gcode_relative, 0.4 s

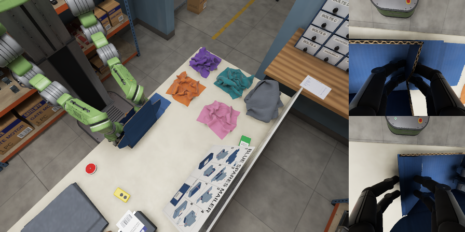R 552 -114 859, -1 16 -99, -3 99 16, 29, tips 18 -23 147, 18 22 146, -18 22 147, -18 -23 146. L 544 76 819, -1 10 -99, -2 99 10, 0, tips 18 6 146, 18 -8 146, -18 -8 144, -18 7 144. Base. Camera 1012 -211 1806, -30 34 -89, 78 63 -2

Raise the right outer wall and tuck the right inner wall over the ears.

T1 G91 G1 X0.3 Y1.6 Z-29.0 A-13.7 B-0.8 C0.3 S28.9
T1 M100 (index) 0.0 0.3 1.0
T2 G91 G1 X0.6 Y0.5 Z0.3 A-2.6 B-0.1 C-0.2 S0.0
T2 M100 (index) 0.0 1.1 0.1
T2 M100 (middle) 0.0 1.2 -0.6
T2 M100 (ring) 0.0 0.7 1.3
